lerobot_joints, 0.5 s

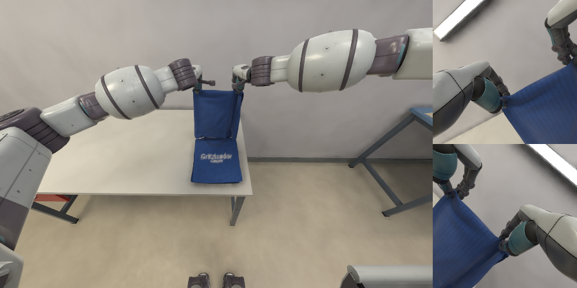R joints 115 42 -117 106 31 -46 80, 807 -107 1187, 43 0 -90, 87 28 41, 0, tips 24 46 153, 32 65 155, 4 61 154. L joints 82 40 -74 106 22 -72 70, 808 91 1188, 44 0 -90, -90 0 -44, 1, tips 16 -45 152, 29 -65 154, 7 -69 155. Torso joints 564. Base. Head 0 48. Camera 113 0 1543, 67 0 -74, 0 -100 0
{"right_j1.pos": 115.2, "right_j2.pos": 41.6, "right_j3.pos": -117.0, "right_j4.pos": 105.7, "right_j5.pos": 31.4, "right_j6.pos": -45.9, "right_j7.pos": 80.0, "right_grip.pos": 0, "right_thumb_x.pos": 24.0, "right_thumb_y.pos": 45.9, "right_thumb_z.pos": 153.4, "right_index_x.pos": 31.5, "right_index_y.pos": 65.3, "right_index_z.pos": 155.5, "right_middle_x.pos": 4.0, "right_middle_y.pos": 60.8, "right_middle_z.pos": 153.8, "left_j1.pos": 81.7, "left_j2.pos": 39.7, "left_j3.pos": -74.0, "left_j4.pos": 106.5, "left_j5.pos": 21.8, "left_j6.pos": -71.7, "left_j7.pos": 69.5, "left_grip.pos": 1, "left_thumb_x.pos": 15.6, "left_thumb_y.pos": -45.1, "left_thumb_z.pos": 152.5, "left_index_x.pos": 29.2, "left_index_y.pos": -64.6, "left_index_z.pos": 154.3, "left_middle_x.pos": 6.6, "left_middle_y.pos": -69.0, "left_middle_z.pos": 155.1, "t1.pos": 564.0, "forward.pos": 0.0, "left.pos": 0.0, "turn_left.pos": 0.0, "pan.pos": 0.0, "tilt.pos": 48.1}

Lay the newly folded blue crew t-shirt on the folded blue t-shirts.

{"right_j1.pos": 109.8, "right_j2.pos": 43.3, "right_j3.pos": -115.4, "right_j4.pos": 108.0, "right_j5.pos": 17.3, "right_j6.pos": -47.9, "right_j7.pos": 86.7, "right_grip.pos": 0, "right_thumb_x.pos": 25.7, "right_thumb_y.pos": 82.3, "right_thumb_z.pos": 136.8, "right_index_x.pos": 27.8, "right_index_y.pos": 38.6, "right_index_z.pos": 142.5, "right_middle_x.pos": 6.9, "right_middle_y.pos": 50.4, "right_middle_z.pos": 147.8, "left_j1.pos": 77.5, "left_j2.pos": 40.4, "left_j3.pos": -75.1, "left_j4.pos": 108.7, "left_j5.pos": 11.3, "left_j6.pos": -70.1, "left_j7.pos": 74.7, "left_grip.pos": 0, "left_thumb_x.pos": 25.0, "left_thumb_y.pos": -81.0, "left_thumb_z.pos": 136.6, "left_index_x.pos": 29.1, "left_index_y.pos": -42.9, "left_index_z.pos": 143.7, "left_middle_x.pos": 6.7, "left_middle_y.pos": -56.1, "left_middle_z.pos": 148.5, "t1.pos": 564.7, "forward.pos": 0.0, "left.pos": 0.1, "turn_left.pos": 0.0, "pan.pos": 0.0, "tilt.pos": 48.1}
